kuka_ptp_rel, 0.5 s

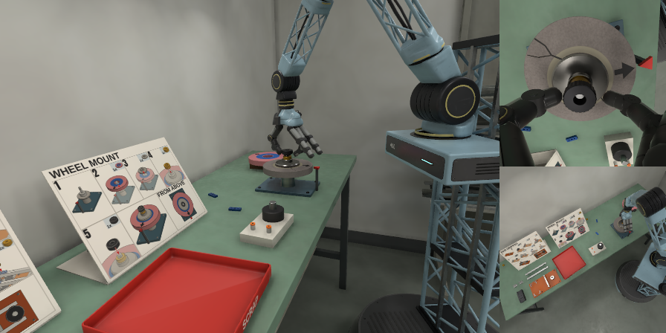R joints -8 29 -45 126 34 38 161, 501 -254 149, 0 1 -100, -74 67 1, 57, tips 0 -41 164, 30 124 157, 0 39 166, -30 125 157. Torso joints 556. Camera 636 943 439, 2 -96 -27, -100 0 -6

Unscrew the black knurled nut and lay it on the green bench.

PTP_REL {A1 0.27, A2 -0.01, A3 0.30, A4 -0.08, A5 -0.17, A6 -0.05, A7 -0.73}
GRIP(36.5)
SET_thumb({thumb_x 0.0, thumb_y 11.8, thumb_z -5.5})
SET_middle({middle_x 0.0, middle_y -12.7, middle_z -5.2})
